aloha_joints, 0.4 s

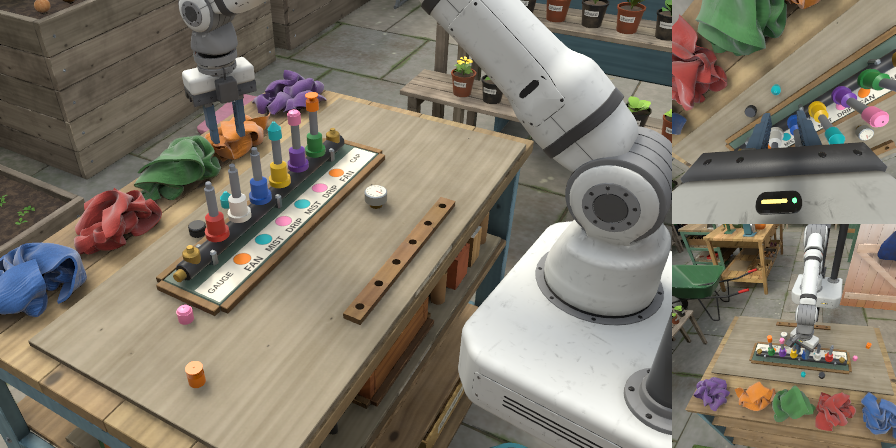R joints -5 45 74 0 62 29, 709 60 168, 0 0 -100, -40 -92 0, 36. Torso joints 537. Base. Camera -104 746 752, 51 -61 -61, -78 -62 -4
[-0.092, 0.782, 1.284, 0.000, 1.078, 0.507, 0.33, 0.537, 0.000, 0.000, 0.000]

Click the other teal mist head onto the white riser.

[-0.106, 0.881, 1.259, 0.005, 0.998, 0.821, 0.33, 0.537, 0.000, 0.000, 0.000]
